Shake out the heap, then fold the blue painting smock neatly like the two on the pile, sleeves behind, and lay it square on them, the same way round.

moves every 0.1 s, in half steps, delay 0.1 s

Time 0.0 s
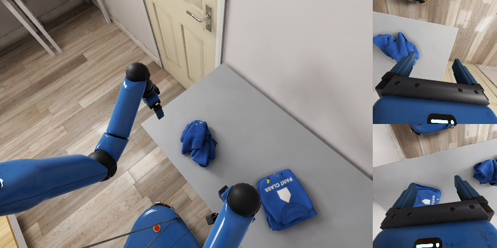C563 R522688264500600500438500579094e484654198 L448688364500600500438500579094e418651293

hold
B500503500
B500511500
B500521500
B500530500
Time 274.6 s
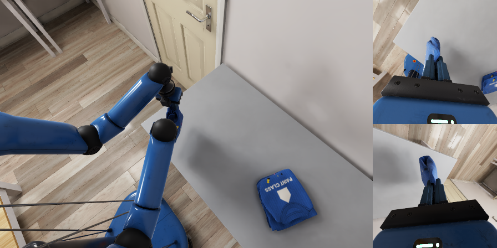C563 R460688335482591536409471528008e451649237 L470687365505600506596497471010e406647314

R472498511 L470500514 B508485500
R470500514 L470500516 B507485500
R468500514 L470498514 B507485500
R470498512 L468498512 B508485500
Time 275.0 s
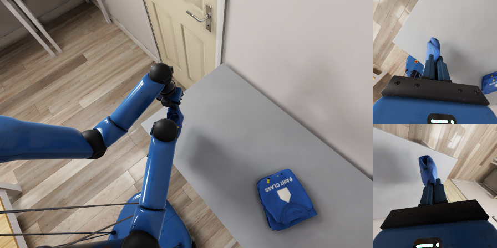C563 R461688334482591536409471528008e456649236 L470688365505600506595497470010e409649310

R470498512 L470500514 B508485500
R472498513 L472500515 B507485500
R472498513 L472498513 B507485500
R472500513 L472498511 B507486500
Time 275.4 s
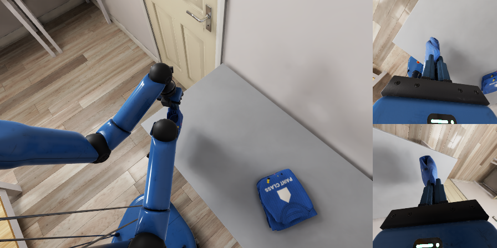C563 R461688334482591536409471528008e461648235 L470688365505600506595497470010e413650307

R472500511 L472500511 B507486500
R472498511 L472500513 B507487500
R472498511 L474498513 B507487500
R476498513 L476498513 B506487500
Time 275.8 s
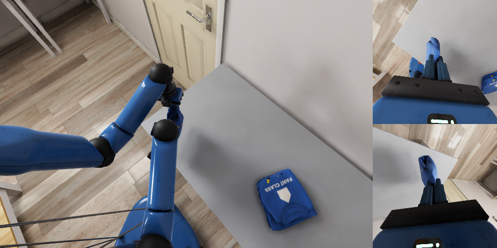C563 R461688334482591536409471528008e466647234 L470688365505600506595497470010e416650304

R477500510 L476500511 B506488500
R477500508 L477498508 B505489500
R477498508 L479498508 B505489500
R479498508 L479500510 B505490500
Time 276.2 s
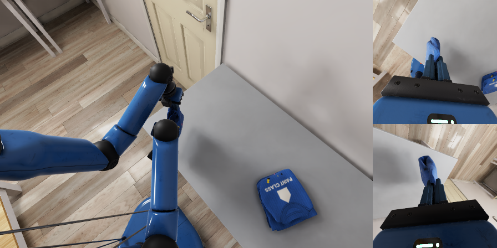C563 R462688334481591536409470528008e469646234 L471688365505600506595497470010e420651301

R481498508 L481500509 B505491500
R483500509 L483500509 B504491500
R485500507 L485498507 B504492500
R487498504 L487498504 B503493500
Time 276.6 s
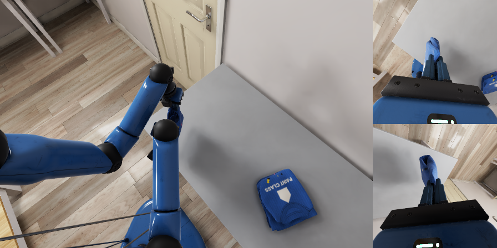C563 R462688334482591536409471528008e472645233 L471688364505600506595497470010e422651299

R487498504 L489498504 B503494500
R489500504 L489498504 B503495500
R492500503 L491498504 B502496500
R494498503 L492500503
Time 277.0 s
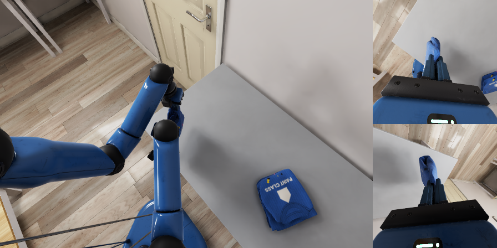C563 R462688334482591536409470528008e474644233 L471687364505600506595497470010e424651298

R494498501 B501498500
L496498501
hold
hold
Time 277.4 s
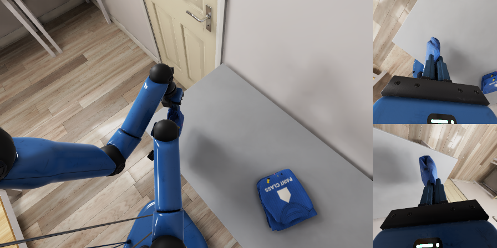C563 R462688334482591536409470528008e475644233 L471688364505600506595497470010e425651297

hold
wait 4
B500500499
B501501493
B503503484
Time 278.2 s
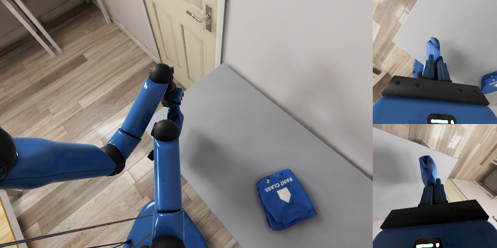C563 R462688334482591536409470528008e475644233 L471688364505600506595497470010e425651297

B505506474
B506508464
B508509454
B510510446
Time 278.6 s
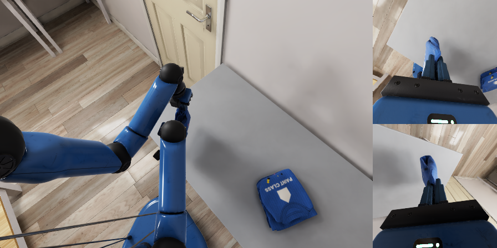C563 R470688333484591538411470535008e476644232 L482687363505600505593497463010e431651300

B511512439
B512513433
B513513428
B514514425
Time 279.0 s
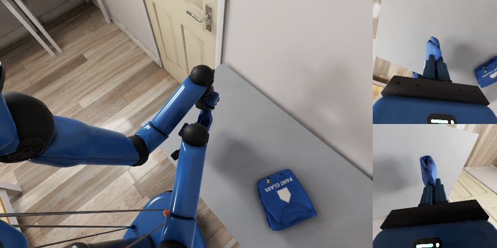C563 R491688331491591540419470551008e478644230 L508688358506600504585497447010e446651305

B514515423
B514515421
B514515422
B514515424
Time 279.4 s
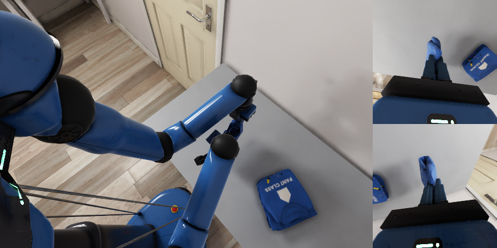C563 R517688321501591541433470568008e480644227 L540688344507600503570497428010e467651307

B513514427
B512513432
B511512438
B510510445
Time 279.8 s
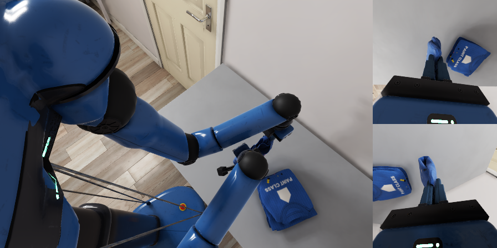C563 R539688307510591539450470581008e482644223 L566688324507600501552497415010e487651304

B509509453
B507508462
B505506471
B503503481
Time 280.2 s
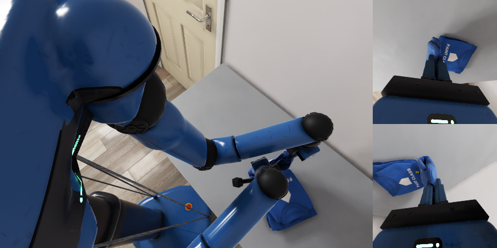C563 R551688295516591538463470588008e482644220 L580688308507600500539497408010e499651300

B501501491
hold
hold
hold
